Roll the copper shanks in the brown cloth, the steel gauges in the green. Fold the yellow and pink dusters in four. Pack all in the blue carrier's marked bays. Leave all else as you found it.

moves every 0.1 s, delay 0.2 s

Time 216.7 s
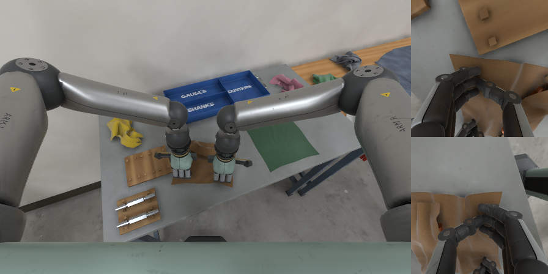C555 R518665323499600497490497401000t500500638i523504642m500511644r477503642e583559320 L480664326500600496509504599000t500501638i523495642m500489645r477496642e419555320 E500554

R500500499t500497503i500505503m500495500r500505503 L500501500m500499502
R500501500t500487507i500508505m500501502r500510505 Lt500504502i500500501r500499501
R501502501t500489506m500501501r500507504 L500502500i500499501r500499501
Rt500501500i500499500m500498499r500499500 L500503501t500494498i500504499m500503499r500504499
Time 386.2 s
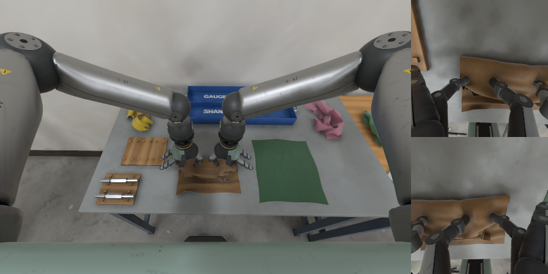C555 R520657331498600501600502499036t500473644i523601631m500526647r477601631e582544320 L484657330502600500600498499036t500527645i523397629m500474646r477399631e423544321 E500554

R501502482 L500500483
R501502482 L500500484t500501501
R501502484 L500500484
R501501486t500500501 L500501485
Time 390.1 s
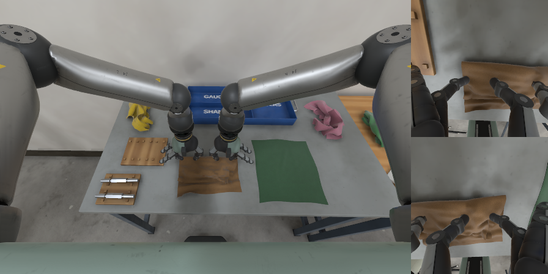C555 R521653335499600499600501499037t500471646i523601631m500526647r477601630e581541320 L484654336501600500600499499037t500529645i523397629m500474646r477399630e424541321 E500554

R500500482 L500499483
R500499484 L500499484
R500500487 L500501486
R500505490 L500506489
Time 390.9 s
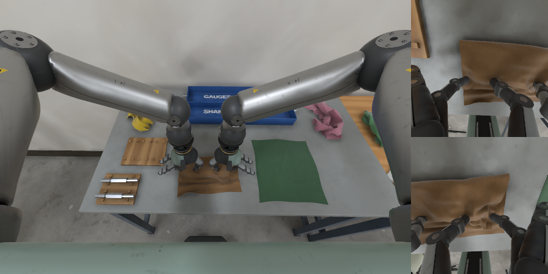C555 R521656325500600499600500499037t500472645i523601631m500526647r477601630e582543320 L484657325501600500600499499037t500529645i523397629m500474646r477399630e422543321 E500554

R500501506 L499501506
R500500510 L500501510
R500499513 L500500513
R500499517 L500499516
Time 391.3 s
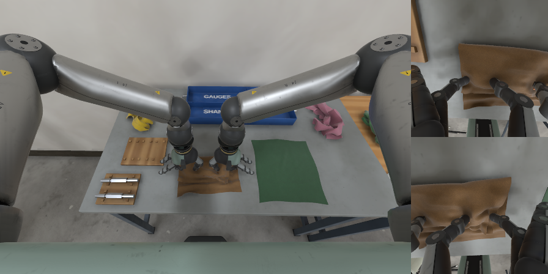C555 R521658327499600499600501499036t500472645i523601631m500526647r477601630e581545321 L484658328501600499600499500037t500528645i523397629m500474646r477399630e423545321 E500554

R500500518 L500499518
R500500519 L500500519
R500501519 L500500519
R501501519 L500500518t500499500
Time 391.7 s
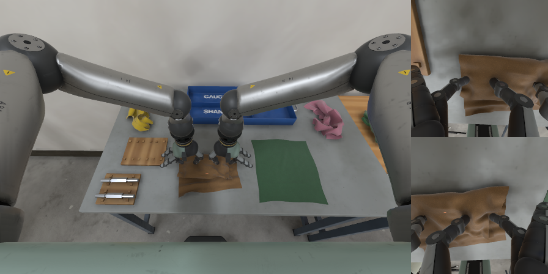C555 R521658335499600499600501499036t500472645i523601631m500526647r477601630e581545321 L484658335501600499600499499037t500528645i523397629m500474646r477399630e424545321 E500554

R501501518 L500500517
R501501516 L500500515
R500501513 L500499513
R500501509 L500500509
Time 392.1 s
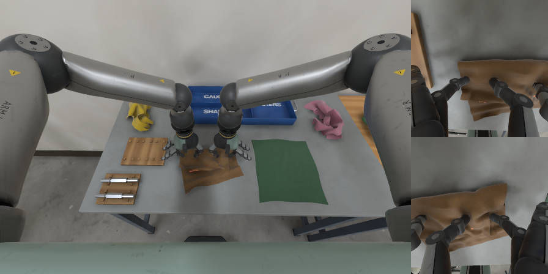C555 R521658343499600499600501499036t500472645i523601631m500526647r477601630e579545321 L484658343501600499600499499036t500528645i523397629m500474646r477399630e426545322 E500554

R500501505 L500500505
R500501503 L500500502
Lt500500499
hold
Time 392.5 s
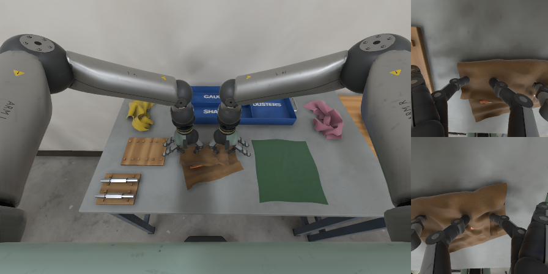C555 R521658346499600499600501499036t500472645i523601631m500526647r477601630e578545321 L484658347501600499600499499036t500527645i523397629m500474646r477399630e427545322 E500554

hold
L500499499t500501500
hold
Rt500500499
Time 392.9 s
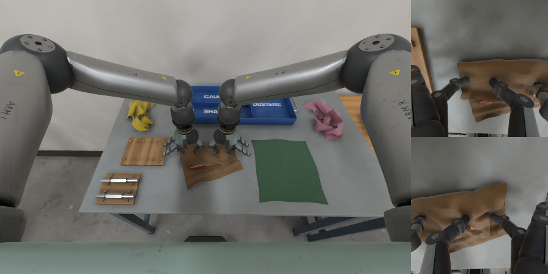C555 R521658347499600499600501499036t500472645i523601631m500526647r477601630e577545321 L484658347501600499600499500036t500527644i523397629m500474646r477399630e427545322 E500554

hold
hold
hold
Rt500500501 Lt500500501
R501497499 L500497499
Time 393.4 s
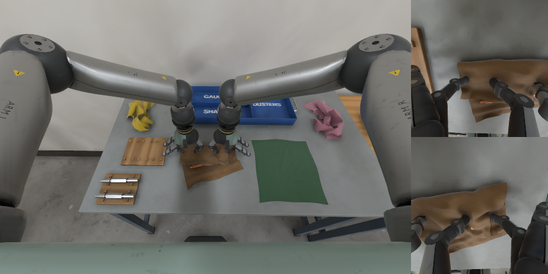C555 R521658347499600499600501499036t500472644i523601631m500526647r477601630e577545321 L484658347501600499600499500036t500528644i523397629m500474646r477399630e427545322 E500554

R501488499501500501500 L500488499
R500482499 L500481498501500500500
R501486497501499501500 L500485496
R502494495500498500500 L500493492500498500500
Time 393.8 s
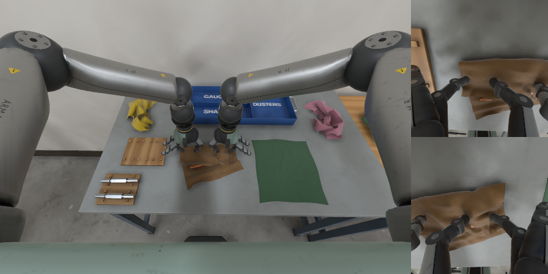C555 R521655346498600500600502499036t500472645i523601631m500526647r477601630e579544321 L484655347501600500600499500036t500528645i523397629m500474646r477399630e427544321 E500554

R504497494500497500500 L501497487500497500500
R506498492500495500500e502496499 L502498482500496500500
R508499490500494500500e505495498 L502498476500495500500
R509499487500494500500 L503499472500494500500
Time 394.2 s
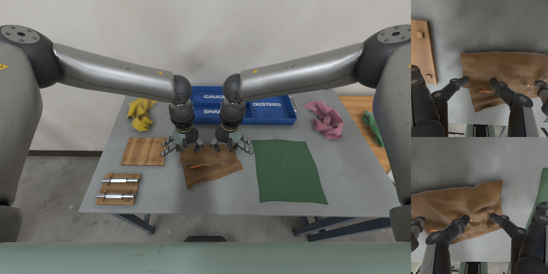C555 R522652345498600500600502503036t500472645i523601631m500526647r477601630e581541320 L485652343501600500600499502036t500528645i523397629m500474646r477399630e425541321 E500554

R509499486500494500500 L503499470500494500500
R509499487500494500500 L503498470500494500500
R509500486500494500500 L503499471500494500500
R508500486500493500500 L504500473500494500500e504500501
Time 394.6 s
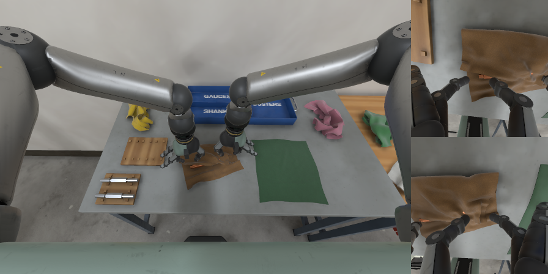C555 R526652340498600500599502513036t500472645i523601631m500526647r477601630e584539319 L486651331502600501599498511036t500528645i523397629m500474646r477399630e423542321 E500554

R507501485500492500500 L505502475499493500500e506501502
R506504485500492500500 L505504477499493500500e506507501
R506511484500492500500 L505510478500492500500
R506514483499491500500 L505514478500492500500
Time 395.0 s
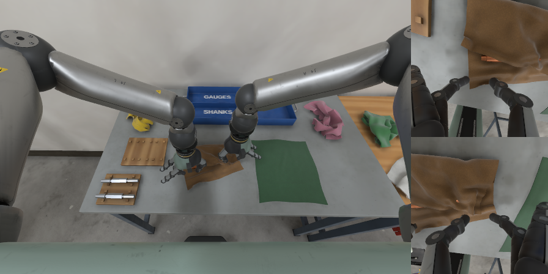C555 R529653334498600500597502524036t500472645i523601631m500526647r477601630e588539318 L488653320502600500598498522036t500528645i523397629m500474646r477399630e423543321 E500554

R504512486500492500500 L505513483500493500500
R503511489500494500500 L504511487500495500500
R501505494e501507501 L502505493
Re502505500
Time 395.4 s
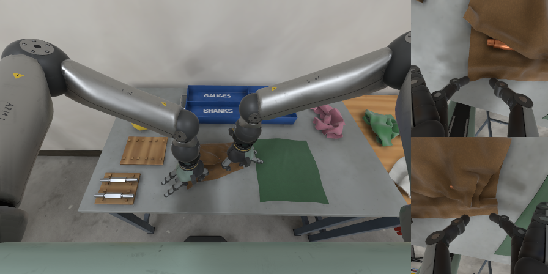C555 R531657328498600500594502535036t500472645i523601631m500526647r477601630e590540317 L490657312501600501595498532036t500528645i523397629m500474646r477399630e426547322 E500554

hold
hold
hold
R500500499
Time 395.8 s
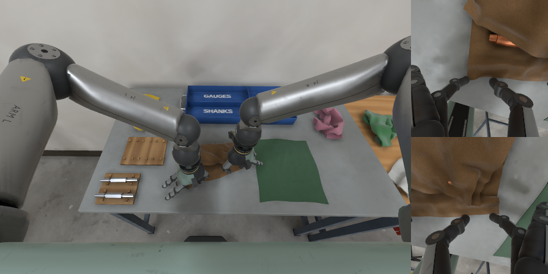C555 R532659327498600500593502536036t500472645i523601631m500526647r477601630e591542317 L490658311502600501594498533036t500528645i523397629m500474646r477399630e427549322 E500554

R501500502 L500501500
R502501505 L501502502
R503501506500500499500 L502502502
R503501505 L501502501
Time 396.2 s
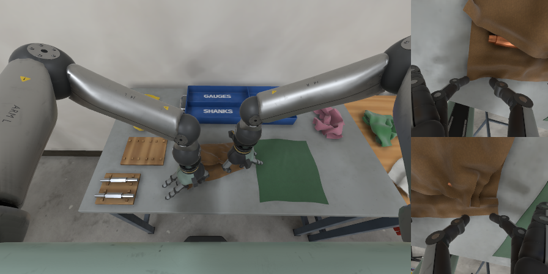C555 R532659328498600500593502536036t500472645i523601631m500526647r477601630e591542317 L490659312502600501594498533036t500528645i523397629m500474646r477399630e427549322 E500554

L500501500500499500500
hold
L500500499500500500500
hold
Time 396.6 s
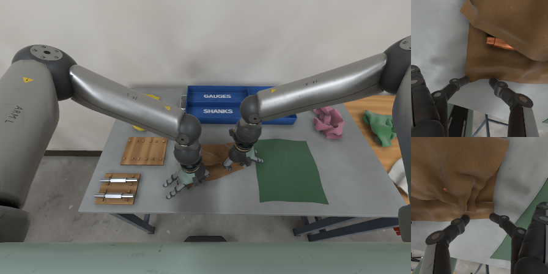C555 R533659330499600499593501536036t500472645i523601631m500526647r477601630e591542317 L491659312502600501594498534036t500528645i523397629m500474646r477399630e428550322 E500554

hold
R500501499 L500500499
R500502499 L500501499
R500504499 L500503499
R500504499 L500504499
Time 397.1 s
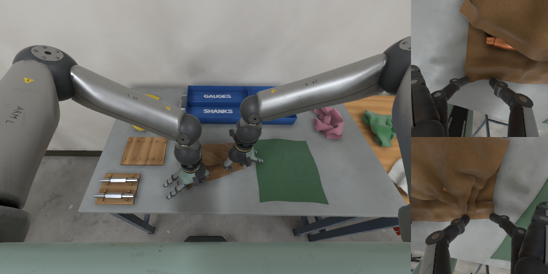C555 R533660330499600499593501536036t500472645i523601631m500526647r477601630e591543317 L491660313501600501594498534036t500528645i523397629m500474646r477399630e428550322 E500554

R500504499 L500503498
R499503499 L500502498
hold
L499503499m500500501
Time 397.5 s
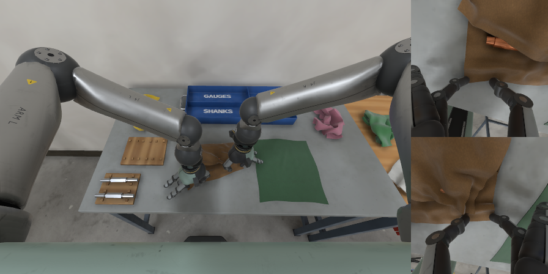C555 R533661330499600500593501536036t500472645i523601631m500526646r477601630e591544318 L491661313501600501594498534036t500528645i523397629m500474646r477399630e429551322 E500554

Lt500500499
hold
Rt500502500i500502498m500499500r500501499 Lt500498500m500501501r500499499
R499502498t500503499i500501499m500495499 L501502499t500498500m500503500
R498502498t500509498i500499501m500487497r500499501 L502502500t500492498i500502502m500511497r500501501
R498502498t500514496i500496503m500480494r500496503 Lt500486496i500506505m500520494r500504503
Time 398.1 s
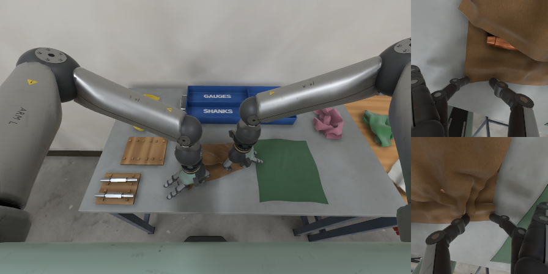C555 R533661330499600500593501536035t500473645i523601631m500526646r477601631e590544318 L491661313501600501594499533035t500527645i523397629m500475646r477399631e429551323 E500554

R499502498t500515495i500493505m500480493r500493505 L501502499t500485495i500508506m500520493r500507505
R499501498t500513496i500493505m500485495r500493505 L501501499t500487496i500507506m500515495r500507505
R498500498500499500500t500511497i500493505r500493505 Lt500489497i500506505m500509497r500507505
Rt500508498i500493504m500493498r500493504 L501499500t500493499i500507505m500505500r500507504
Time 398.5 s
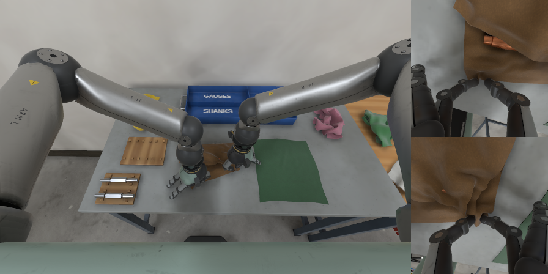C555 R532662330499600499593502536005t500484642i523595635m500507641r477595635e590544318 L492662313502600501594498533004t500516641i523404635m500494640r477405635e429551322 E500554

R498499498t500507499i500493504m500493498r500493504 L502499500t500494499r500507504
R498499498i500493504m500494499r500493504 Lt500494499r500507504
R498499498t500507499i500493504m500492498r500493504 L501500500t500494499i500504502m500506498r500507504
R497500498t500508498i500493504m500490496r500493504 L502500500t500495500i500504502m500505499r500507504
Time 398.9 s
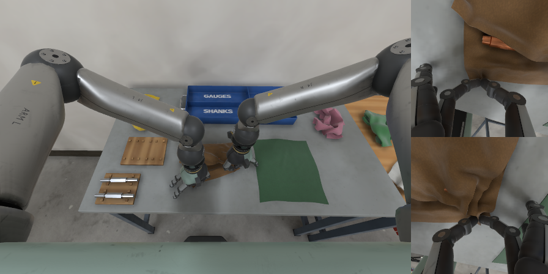C555 R531662329498600499593502537000t500489642i523587640m500506642r477587640e590545318 L493662313501600501594498534000t500510641i523411640m500496641r477413640e430552322 E500554

Rt500509497i500494503m500489495r500494503 Lt500494499i500504502m500507498r500506503
R498500498t500510496m500487494 L501500499t500493498i500505502m500510496
R498501498 L502501500t500492497i500505502m500511495
R498501498 L502501500t500491497i500505502m500513494
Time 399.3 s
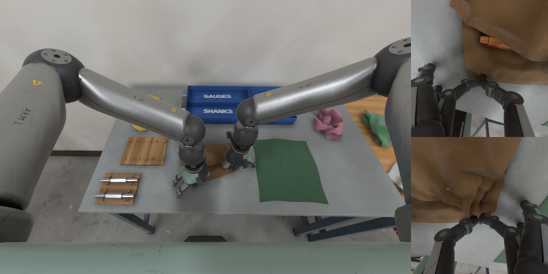C555 R531662329498600499593502537000t500489643i523579644m500506643r477580644e589545318 L493662313501600501594498534000t500508642i523416642m500496643r477420644e431552323 E500554

R498501498m500486494 Li500504502
Rr500499500 L501500500
Ri500499500 Lr500501500
Rt500510496 L500501499t500493497m500512495
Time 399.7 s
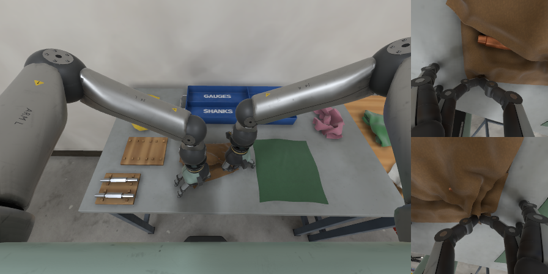C555 R530662329498600499593502537000t500490643i523578645m500507643r477578645e588545319 L494662314501600501594498534000t500507642i523421645m500495643r477421645e431552323 E500554

Lt500492497m500513494
Lt500491496m500515493
Lm500516492
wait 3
L499497499t500492497m500513494
L499494499t500493497m500512495
L500491500t500496498i500493497m500508497r500493497
L500490499t500502500i500484491m500500501r500487493
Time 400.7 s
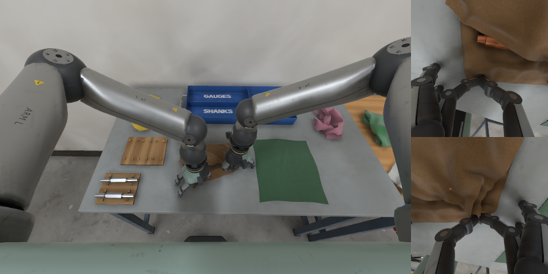C555 R530662329498600499593502537000t500490643i523577645m500507643r477577645e588545319 L494661314501600501594498533000t500507643i523422645m500495644r477422645e431551323 E500554

L500492499500499500500t500506502i500481489m500494502r500482489
L499495499500497500500i500485490m500494502
L498496500500494500500t500505501i500489491m500493501r500489493
L498497500500491500500i500493494m500497501r500493495
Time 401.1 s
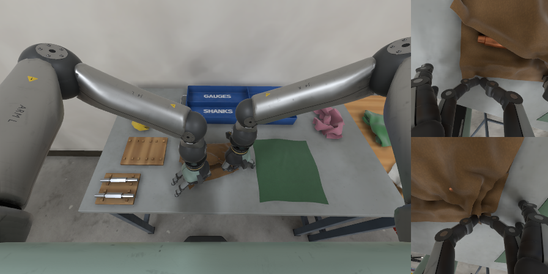C555 R530662329498600499593502537000t500490643i523577645m500507643r477577645e588545319 L494658314501600501594498534000t500510644i523409638m500493645r477411639e431549323 E500554

Rt500510496 L498497500500488500500t500504500m500496500r500494495
L498497500500486500500t500502500m500498500r500497497
L497497500500484500500t500503500m500497500
L497498500500483500500
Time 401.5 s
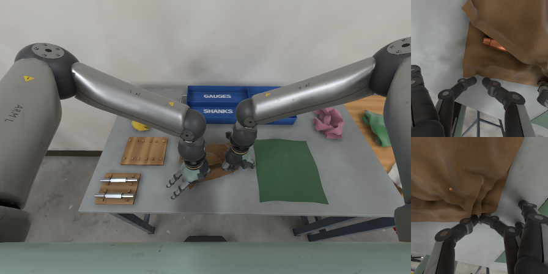C555 R530662329498600499593502537000t500490643i523577645m500507643r477577645e588545319 L493656314501600501589498546010t500515645i523398630m500487646r477399631e429549322 E500554

Rm500485493 L497498500500482500500t500503500m500497500
L497498500500481500500m500498500
L497498501500481500500t500503500m500497500
L497499501500482500500m500498500e499499500
